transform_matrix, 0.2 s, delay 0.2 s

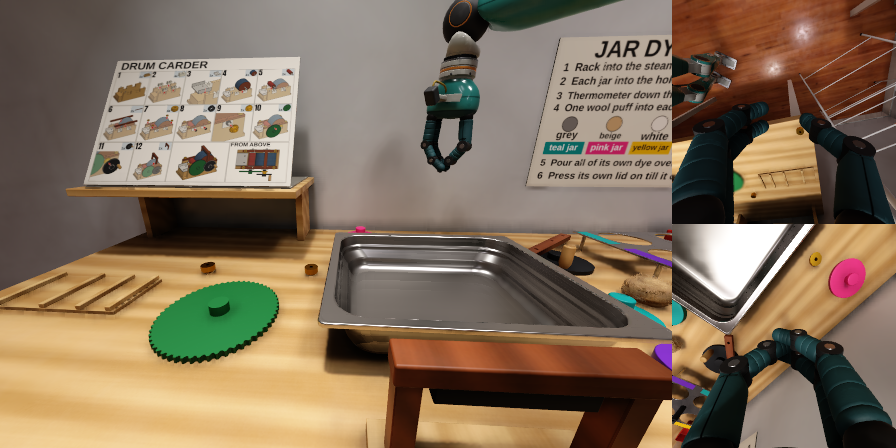R 365 -569 1053, 5 -2 -100, 100 -7 5, 0, tips 0 2 140, 12 -4 143, -12 -4 143. L 518 327 1063, -1 -1 -100, 91 42 -1, 34, tips 0 26 145, 12 -25 147, -12 -25 147. Base. Head -46 17. Camera 173 -67 1082, 66 -69 -30, -72 -70 0
right matrix: 0.076 0.996 0.051 0.365 0.997 -0.075 -0.019 -0.569 -0.015 0.053 -0.999 1.053; gripper: 0.000; thumb: 0.000 0.002 0.140; index: 0.012 -0.004 0.143; middle: -0.012 -0.004 0.143
left matrix: -0.421 0.907 -0.005 0.518 0.907 0.421 -0.010 0.327 -0.007 -0.009 -1.000 1.063; gripper: 0.034; thumb: 0.000 0.026 0.145; index: 0.012 -0.025 0.147; middle: -0.012 -0.025 0.147
base: 0.000 0.000 0.000
head: -0.801 0.300

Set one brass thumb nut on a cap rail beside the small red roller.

right matrix: -0.464 0.885 0.036 0.439 0.886 0.464 0.019 -0.470 0.001 0.040 -0.999 1.058; thumb: 0.000 -0.008 0.144; index: 0.012 0.007 0.148; middle: -0.012 0.007 0.148
left matrix: -0.421 0.907 -0.005 0.518 0.907 0.421 -0.011 0.327 -0.008 -0.009 -1.000 1.063
